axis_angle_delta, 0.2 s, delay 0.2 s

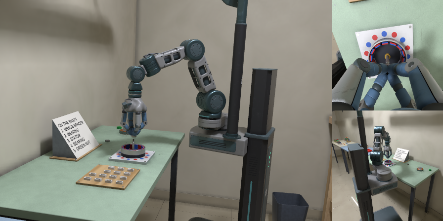R 314 450 118, 1 -1 -100, 79 -61 1, 6, tips 0 -12 155, 12 0 155, 0 12 155, -13 0 155. Base. Camera -429 1643 456, 43 -89 -16, -89 -45 5

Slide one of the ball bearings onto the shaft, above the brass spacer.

position: 0.0 0.1 -0.4; rotation: 0.85 0.21 0.49 0.2; gripper: 0.0; thumb: 0.0 0.8 -0.4; index: -1.4 0.0 -0.8; middle: 0.0 -1.4 -0.8; ring: 1.4 0.0 -0.8
base: 0.0 0.0 0.0
